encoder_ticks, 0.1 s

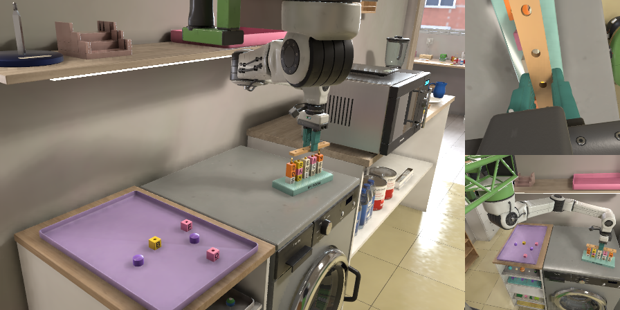R joints 24 78 98 65 -83 -78 6, 610 -503 151, 0 0 -100, -99 13 0, 23. Torso joints 579. Base. Camera -83 704 624, 62 -70 -35, -74 -67 3
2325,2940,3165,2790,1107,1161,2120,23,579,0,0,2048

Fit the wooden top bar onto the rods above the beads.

2334,2930,3163,2751,1107,1162,2144,14,579,0,0,2048
